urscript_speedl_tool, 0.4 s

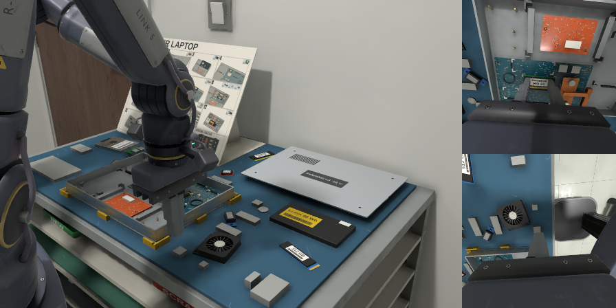R -96 368 577, 0 100 1, -66 1 -76, 0. L -122 394 773, 0 100 0, -75 0 66, 36. Base. Camera 431, -1 39 92, 100 2 0

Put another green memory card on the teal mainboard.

speedl(in_tool([-0.001, 0.001, -0.001, 0.00, 0.00, 0.00]), a=5) # right
rq_move(255) # right
speedl(in_tool([0.001, 0.000, 0.031, 0.00, 0.00, 0.00]), a=5) # left
rq_move(173) # left
set_base([0.000, 0.000, 0.000])
